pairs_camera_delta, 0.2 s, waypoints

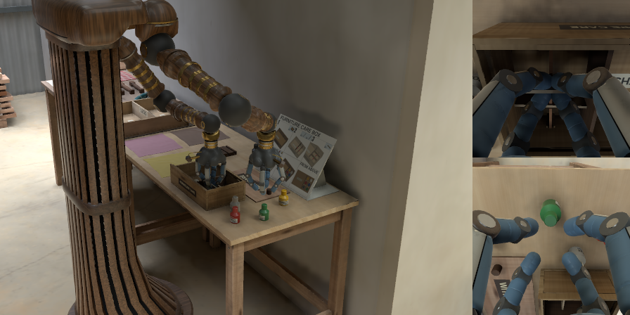R 117 122 2416, -1 92 39, -98 -9 19, 50, tips 0 -35 179, 35 0 179, 0 35 179, -35 0 179. L -112 117 2592, -2 92 39, -98 -10 19, 6, tips 0 13 177, 12 1 178, -1 -13 177, -13 -1 178. Base. Camera 2045, 1 -92 -39

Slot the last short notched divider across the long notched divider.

R: position x=+0 y=+0 z=+0 grip=+1 thumb thumb_x=+0 thumb_y=+0 thumb_z=+0 index index_x=+0 index_y=+0 index_z=+0 middle middle_x=+0 middle_y=+0 middle_z=+0 ring ring_x=+0 ring_y=+0 ring_z=+0 | L: position x=+0 y=+5 z=+2 rotation rx=+0.0 ry=-0.1 rz=-0.5 grip=-6 thumb thumb_x=-2 thumb_y=-11 thumb_z=-7 index index_x=-13 index_y=-10 index_z=-8 middle middle_x=+6 middle_y=+14 middle_z=-9 ring ring_x=+16 ring_y=+9 ring_z=-10 | base forward=+0 left=+0 turn_left=+0.0
